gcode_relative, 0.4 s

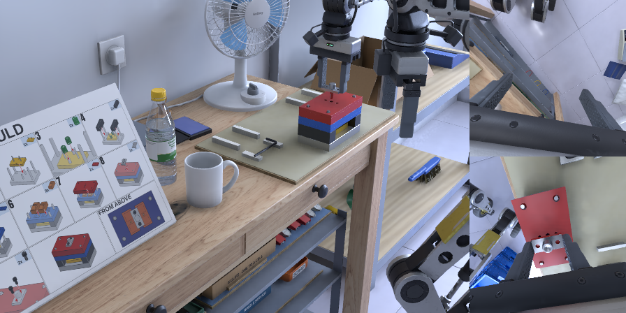R 352 -272 148, 0 0 -100, 76 -66 0, 48. L 339 219 283, 0 0 -100, 0 100 0, 110. Base. Camera 668 1279 754, -5 -89 -46, -100 5 0

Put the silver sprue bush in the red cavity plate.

T1 G91 G1 X-0.1 Y-0.8 Z-6.5 A0.0 B0.0 C0.0 S37.6
